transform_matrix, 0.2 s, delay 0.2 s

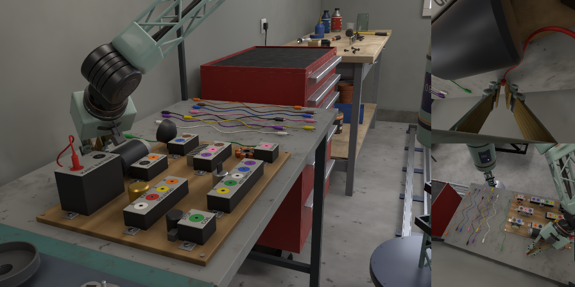R 1145 16 29, 26 -66 -70, 93 36 0, 12. Base. Camera 1008 1030 397, -17 -92 -34, -98 20 -5
matrix: -0.257 0.931 0.258 1.145 0.653 0.364 -0.664 0.016 -0.712 -0.002 -0.702 0.029; gripper: 0.012
base: 0.000 0.000 0.000

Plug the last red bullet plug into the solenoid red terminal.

matrix: -0.256 0.931 0.259 1.145 0.654 0.364 -0.663 0.016 -0.712 -0.001 -0.702 0.032; gripper: 0.000
